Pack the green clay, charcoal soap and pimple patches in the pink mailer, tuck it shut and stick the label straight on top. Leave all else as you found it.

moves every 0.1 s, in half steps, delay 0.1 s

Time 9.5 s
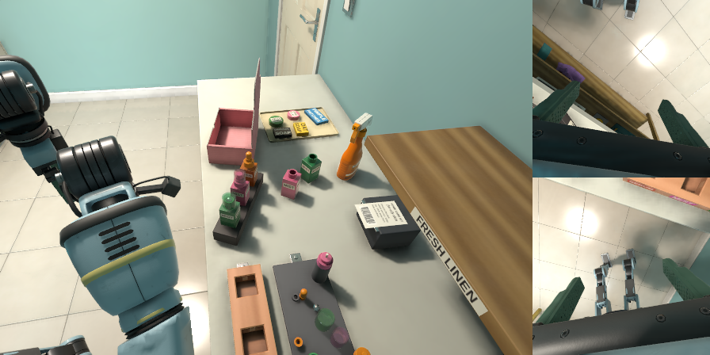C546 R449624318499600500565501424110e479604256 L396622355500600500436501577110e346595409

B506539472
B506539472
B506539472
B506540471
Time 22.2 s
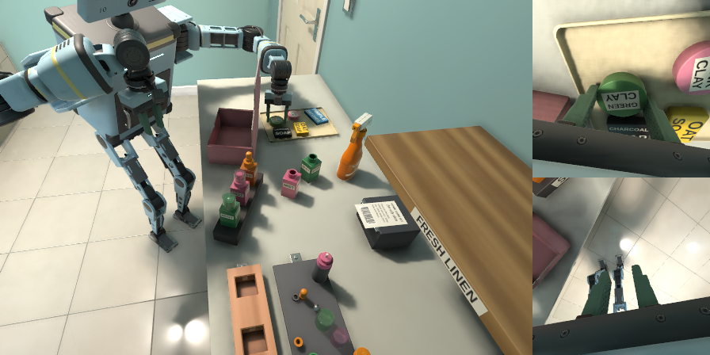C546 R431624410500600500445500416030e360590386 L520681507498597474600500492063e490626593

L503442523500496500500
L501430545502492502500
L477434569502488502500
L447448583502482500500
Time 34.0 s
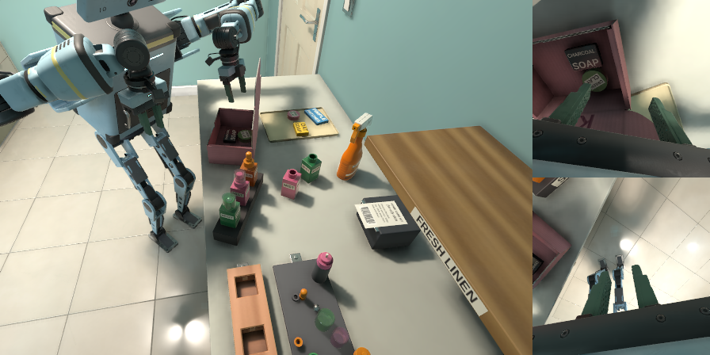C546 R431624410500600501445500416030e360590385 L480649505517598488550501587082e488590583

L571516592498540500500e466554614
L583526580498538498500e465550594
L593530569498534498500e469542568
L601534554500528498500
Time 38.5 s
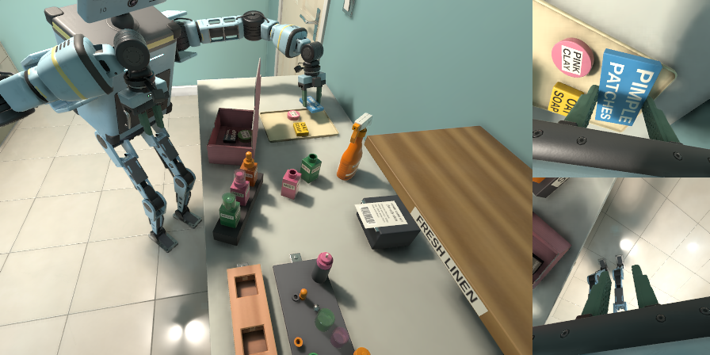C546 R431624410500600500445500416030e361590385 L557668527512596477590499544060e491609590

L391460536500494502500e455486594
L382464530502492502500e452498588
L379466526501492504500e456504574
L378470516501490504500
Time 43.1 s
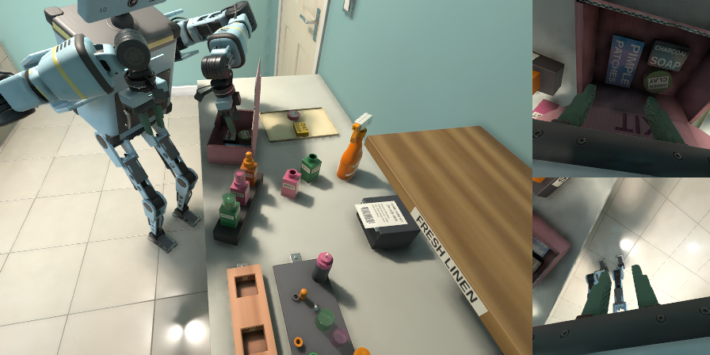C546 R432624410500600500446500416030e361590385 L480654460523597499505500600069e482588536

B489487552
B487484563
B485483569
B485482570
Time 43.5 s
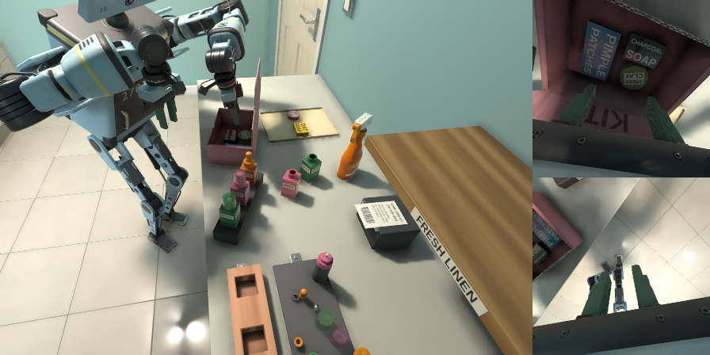C546 R441624419500600500459500409030e375590384 L481653475522597502491500600069e472588551

B486483567
B488485560
B490488549
B493491535
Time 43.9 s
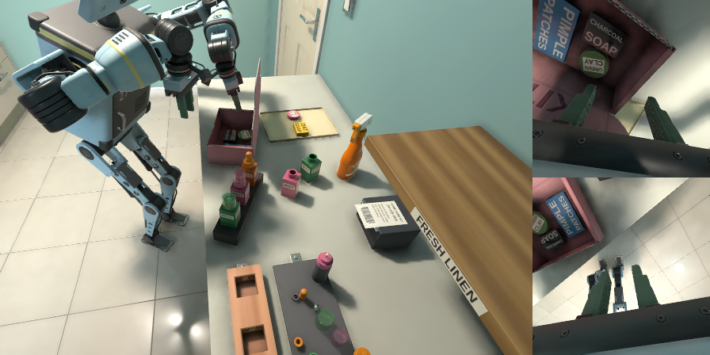C546 R450624433500600500478500402030e393590385 L478653495522597507471500596069e455588568

B496496519
hold
hold
hold
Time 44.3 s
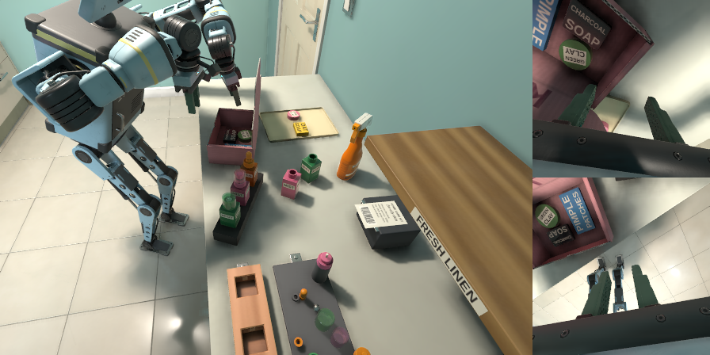C546 R453624438500600500485500401030e399590387 L477653502521597508464500593069e449588573

L500500500
hold
hold
hold
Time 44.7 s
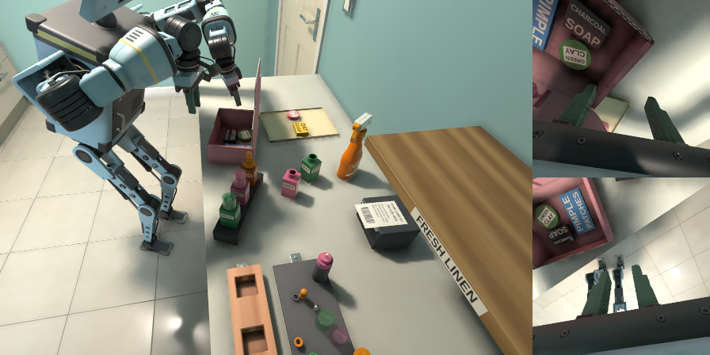C546 R453624438500600500484500401030e399590387 L477654502521597508465500594069e449588573

R514498500502510500500 L508492511498510502500
R531498499502522500500 L517482523495524503500
R549496497504538501500 L527474533493544507500
R561496497506552501497 L532468539491564509460
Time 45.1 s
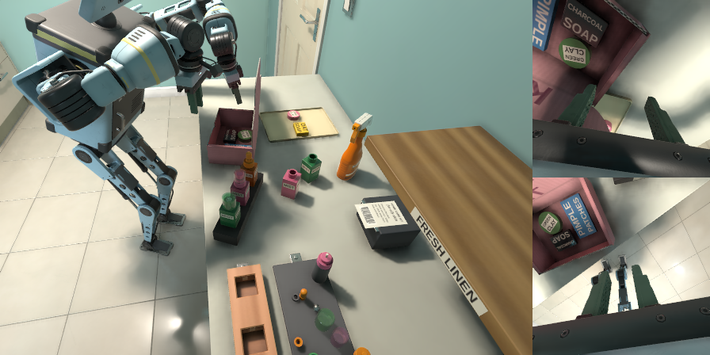C546 R456624438500600501477501403030e401590388 L479652505521598505472501596069e449589577

R570496495508568501500 L536468542487576506460e494518578
R570494493508576503500 L535468538484584502460e493524574
R568492492510580503500 L532470531482588497500e492526564
R568492492509580505500 L528472527481588493500
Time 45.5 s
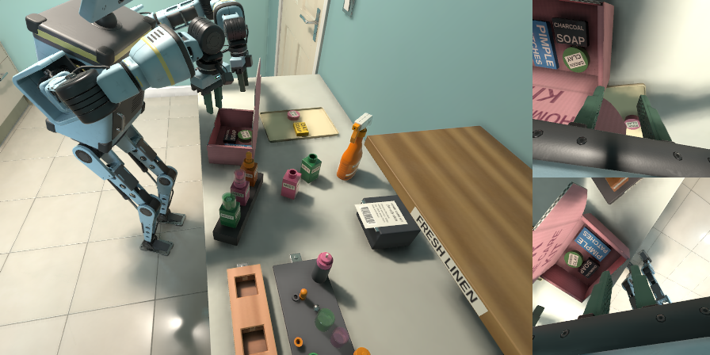C546 R471623437499600507435505424027e407589394 L486645513514598486525510596040e448593593

R568494490509580507500 L527470520477586488500
R572494493509578507500 L530468517476586482500
R572494493509570507500 L530464513475584478500
R566496494507558507500 L531460511474580474500e502524510
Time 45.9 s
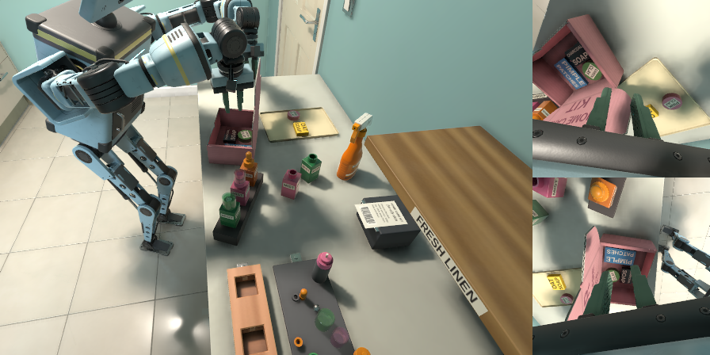C546 R486622435500599514403504475027e415588404 L493638518507593463579518559029e447600602

R549502495503538507500 L531458509474572474500e501516504
R533508499502522502500 L527462506478562474500
R516508500 L522474501483544479500
R504502499500502500500 L515486496490526486500
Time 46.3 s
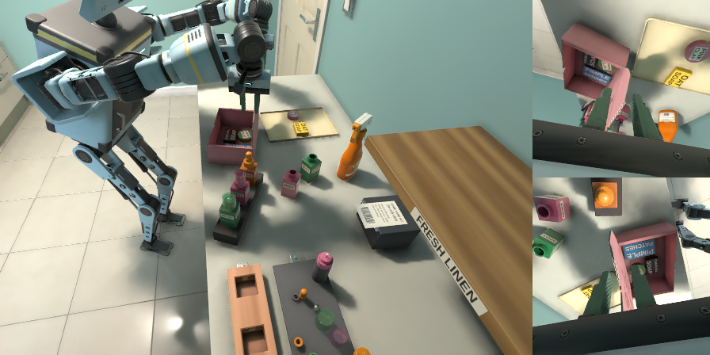C546 R497622434500598517400499506027e422589417 L499629520498584445599507508029e447604603

L509494495495512493500
hold
hold
hold
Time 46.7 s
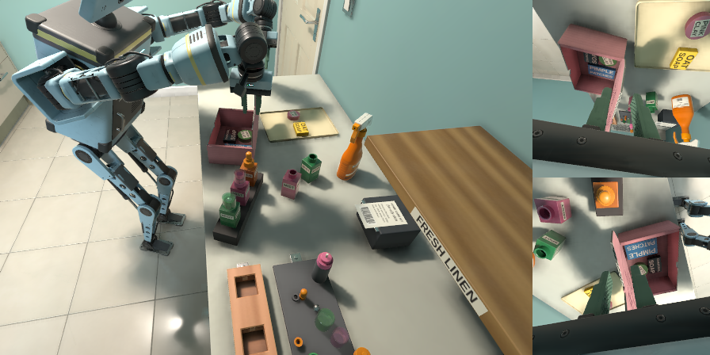C546 R497623434500598517400499507027e423589418 L501627519497581441600501495029e448606602

R504514503 L500510488
R507530505500502500500 L499518478
R507546507 L499530469
R503550509 L500536472
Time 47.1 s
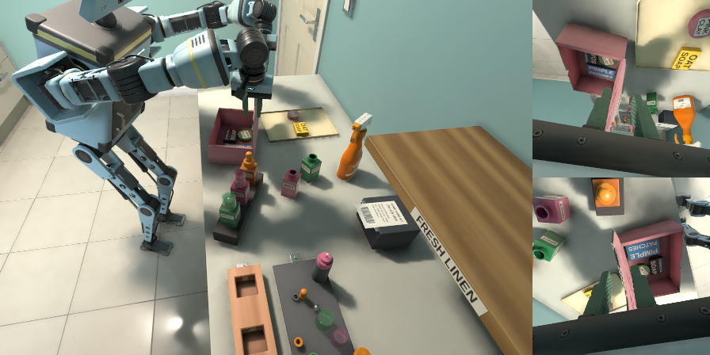C546 R498627435500598517400499508027e423591417 L501630516497581441600501496029e449607601

R501544508 L500536476
R499534506 L499526482
R499518504 L498514490
L499504496
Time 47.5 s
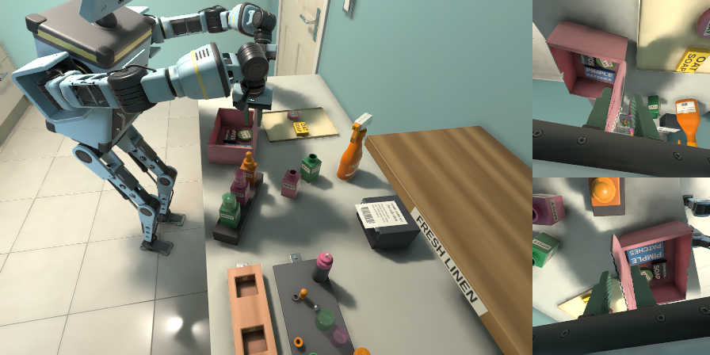C546 R498635436500598517400499508027e423595414 L501636511497581441600501496029e450610598

hold
R500500500500500500473 L500500500500500500472
hold
L500500500
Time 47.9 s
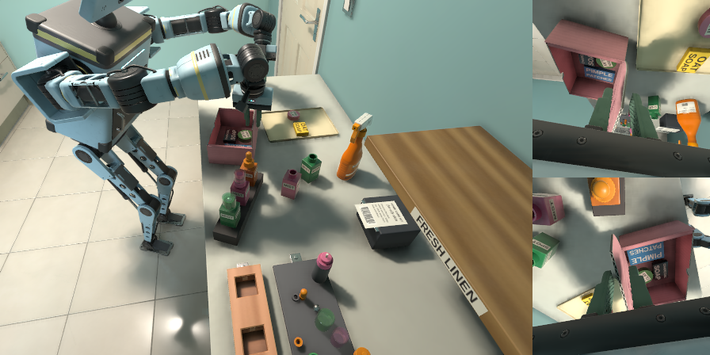C546 R498636437501598517400499508015e423595413 L501636511497581441600501496018e450610598

hold
hold
hold
R498500500500506500500e495492495 L498500502500494500500
R496500499500512500500 L494500501500486500500
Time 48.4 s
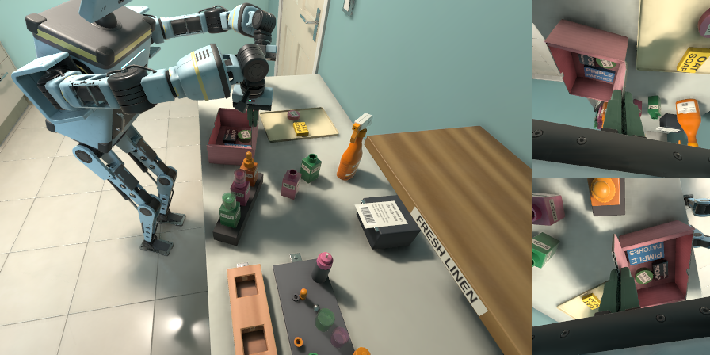C546 R498636437501598517400499508002e423595413 L501636511497581441600501496003e450610598

R494500501500524500500 L488500500500476500500e490486527
R492500501500534500500 L484500500500466500500
R490500502500542500500 L480500497500458500500
R487500504500548500500 L477500494500452500500
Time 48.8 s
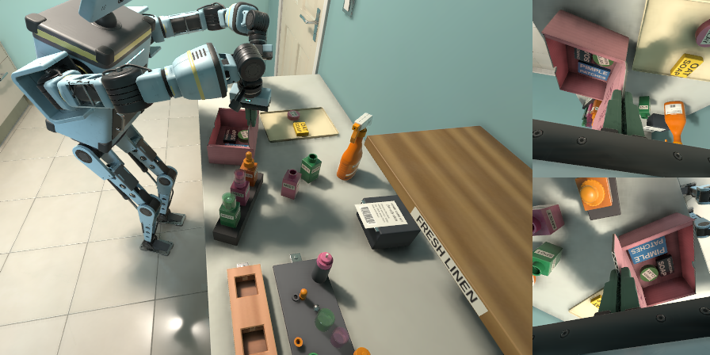C546 R497636437504598517403500524002e420594410 L499636511507581441599501513003e448608603

R487500506500552500500 L475500492502448498500
R487500506500556500500 L476500488502446498500
R487500508500556498500 L474502486500444498500e495462495
R484502510501556496500 L474502484501444496500e498460484
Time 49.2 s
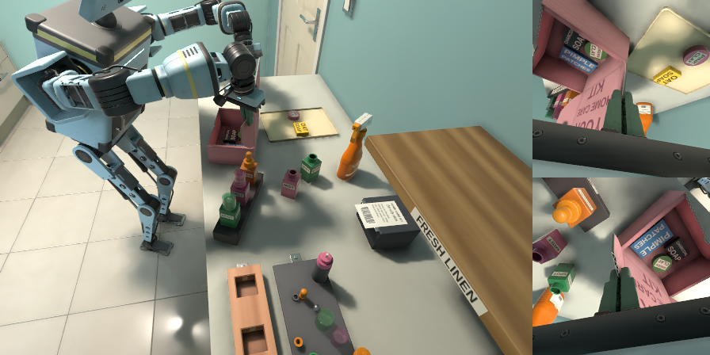C546 R494636438511598514419500558002e416592404 L493636509529581448588500548003e445603608

R484502510501556496500 L474502482499444496500e505466470
R484502510501556494500 L477502478499444494500e509466457
R484504512501556492500 L477504478497444491500
R484504512503556490500 L477504476496444489500
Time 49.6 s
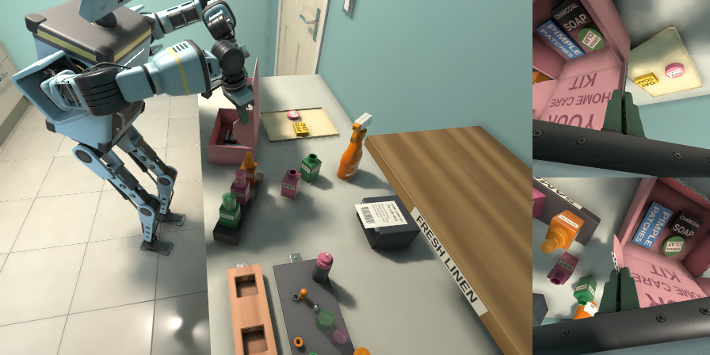C546 R491636440520598509449503586002e411589400 L488637506550579464561497579003e446596602

R484510512504556488500 L479510477494446487500
R482508511504552484500 L479508477493450483500
R480510511507548481500e476482486 L479510479491454480500e510490423
R478512511507544479500 L479514481489458478500e506494422
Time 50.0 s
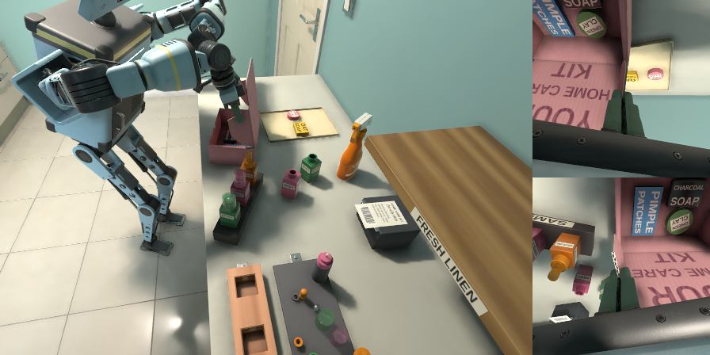C546 R487637443532595502486503599002e407585396 L483639501568572485525497597003e449592587

R476516509506536475500 L476518484490466472500
R475518504505526470500 L477520488491476468500
R473524502501514466500 L477528494493486467500
R474526500497506465500 L476530500496496463500
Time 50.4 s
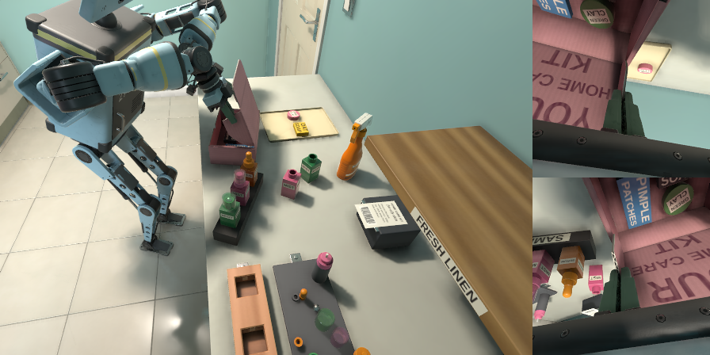C546 R482640446550587497512497599002e401583392 L478643497583556498500502600003e450593572

R476528498495500465500 L479530505500502464500e500516458
R478528497493496469500 L483528505503504466500e498514457
R481526495492494472500 L487526506505506470500
R486522496491494478500 L489522504504506476500
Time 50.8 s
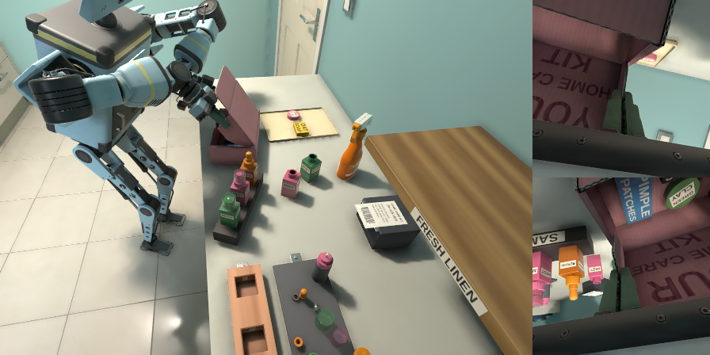C546 R476645446571570496510496599002e396587386 L473649498594533497502503600003e451597563

R493516495492494487500 L493514507504506484500
R497508495491496495523 L497508506505506491500
R499504496494498499500
L500502502502502498500
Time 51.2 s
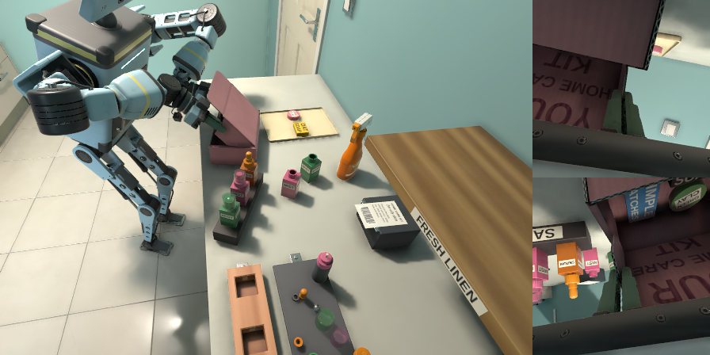C546 R474648445579561496504500600011e394591383 L472653499598521493507499600003e451599559

R502500500498500500500
R498498500
R486488502500502500500
R469476501
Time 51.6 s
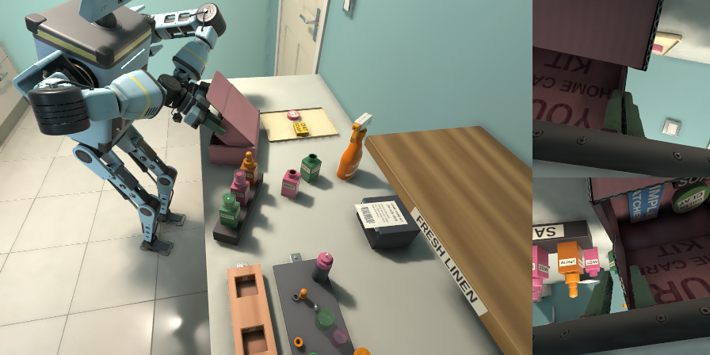C546 R474648445579561496504502600025e394591383 L472653499598521493508498600003e451599559

R455466503e471480490
R451464503e467478489
R459470502e473484492
R472480496502504502500
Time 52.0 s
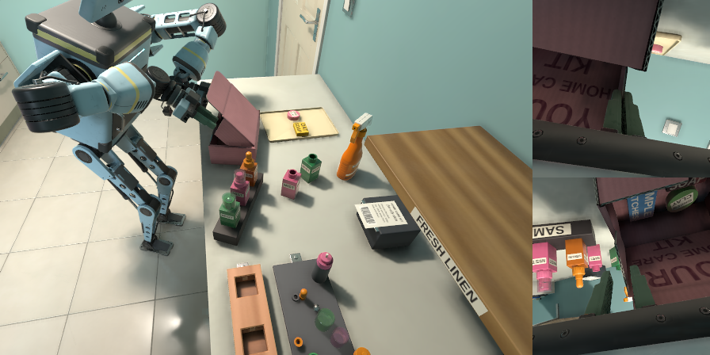C546 R465641446579561495505501600025e389588381 L472653499598520493508498600003e451599559

R487486466503518507500
R498488433502530512500
R519476430493514519500e480508487
R537462445482488524500
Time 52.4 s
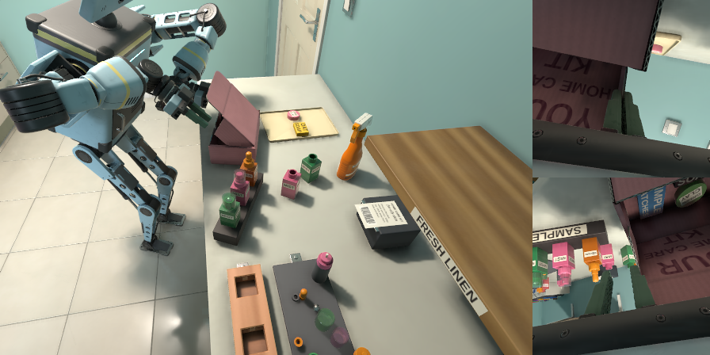C546 R462638439575565487517501599025e384587379 L472653499598521493508498600003e451599559

R551452469476464527500
R556446492472448526500
R551444512468438525500
R543446525466434525500
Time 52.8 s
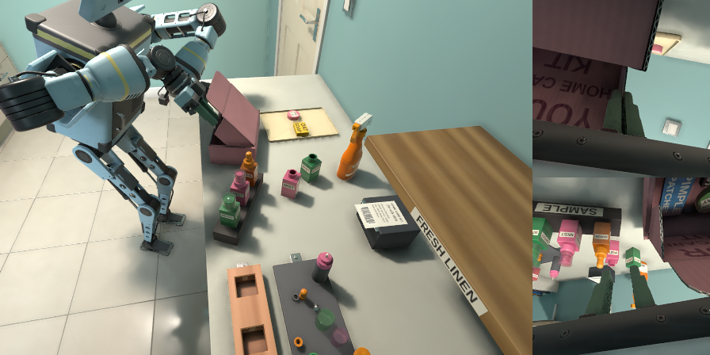C546 R472628431565576490493518598025e384585379 L472653499598521493508498600003e451599559

R525450548466434521500
R505458570465434519500e539458550
R491460586463434515500
R484460593462434512540
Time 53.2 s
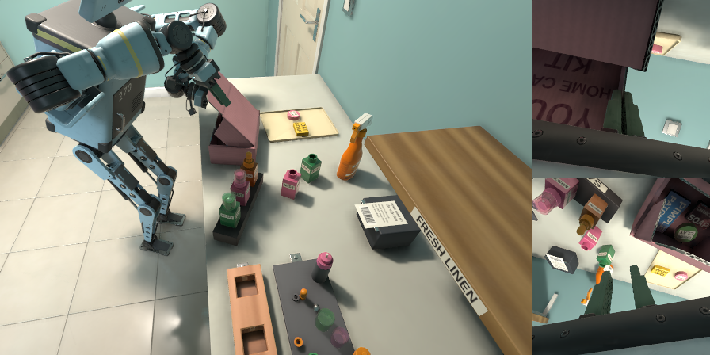C546 R478618441554584499446536576025e392577388 L472653499598521493508498600003e451599559

R483462595462434512540
R483466595463436515533
R484480589468444513500e534470568
R488496577476456509500e529478559
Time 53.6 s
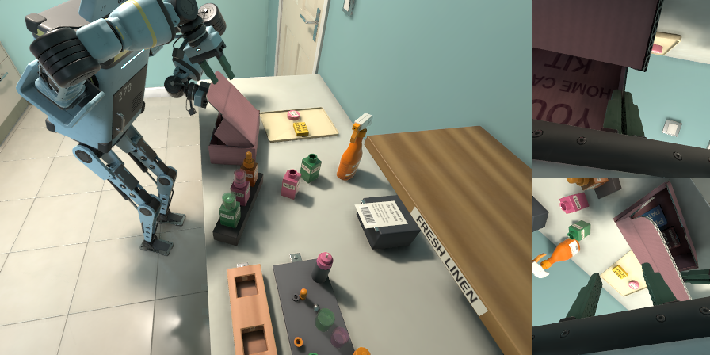C546 R474609461546589499415544529063e400570402 L472653499598521493508498600003e451599559

R494512552487474506500
R500520526
R503518509500500500500
R502508502
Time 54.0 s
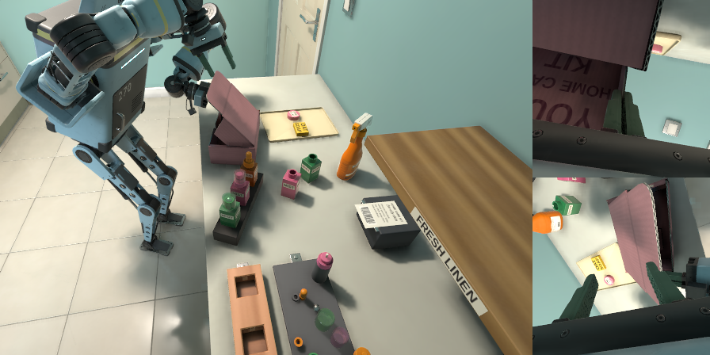C546 R472611473542591498409542505067e405567411 L472653499598521493508498600003e451598559

hold
hold
R500514498
R500530498
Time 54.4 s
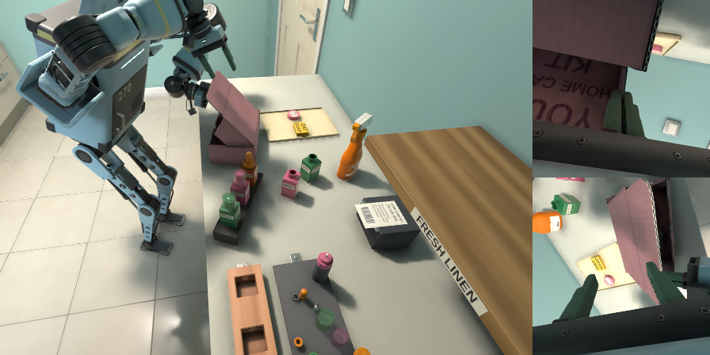C546 R473612473542591498409542506067e406567411 L472653499598521493508498600003e451599559

R496544497500498500500
R494550497
R488550496
R484546500
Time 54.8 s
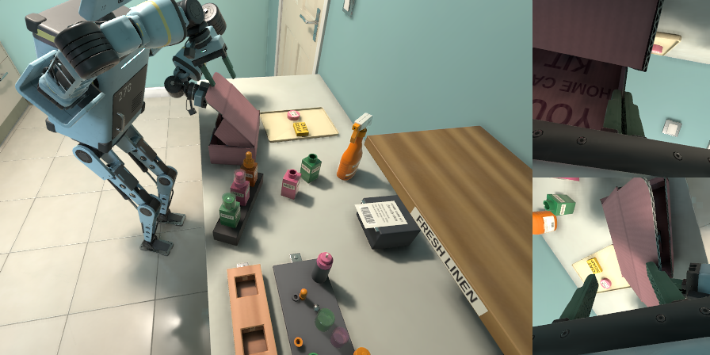C546 R472620473542591498409542505067e407570409 L472653499598521493508498600003e451599559

R484546500e501506496
R490546500
R496546499
R502546498
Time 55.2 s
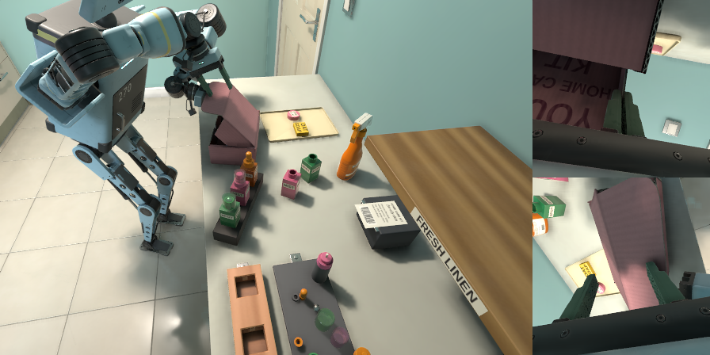C546 R469629473542591498409542505067e407572407 L472653499598521493508498600003e451599559

R506542499
R506532499
R500512500
R494494499498500500500
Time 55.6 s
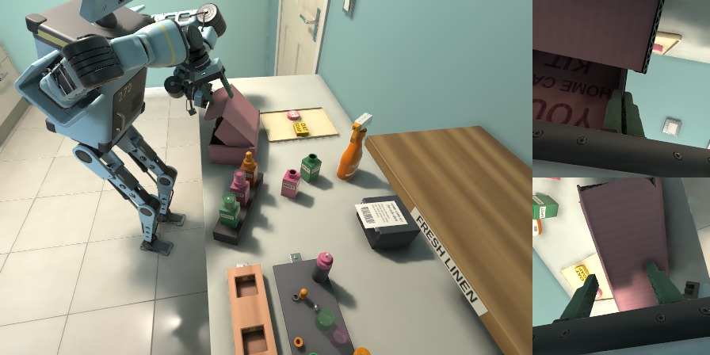C546 R470637473542591499409542505067e409576407 L472653499598520493508498600003e451599559

R492484499
R494482499 L500498500500500500521
R496488499
R500494500
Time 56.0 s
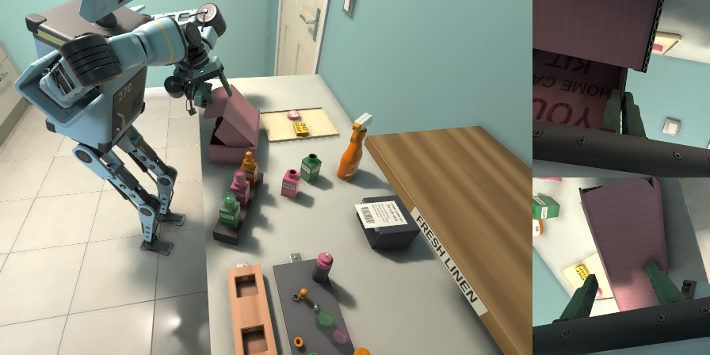C546 R468634473542591498409542505067e408574406 L472653499598520493508498600012e451599559

hold
L496500499
L484498502
L467494503500498500500e495498481
